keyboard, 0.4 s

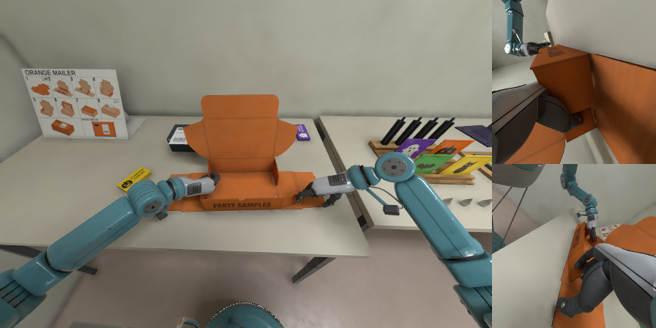R 207 457 263, -13 99 6, -98 -14 13, 45, tips 14 6 122, 15 88 122, 6 44 75. L -129 462 369, 6 50 86, -100 0 7, 0, tips 15 -39 124, 20 -51 126, 5 -51 125. Base. Head 5 47. Camera 502, 0 73 68, 100 0 0

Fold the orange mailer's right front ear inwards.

R> a57 f8 w46 k7 q5 l2
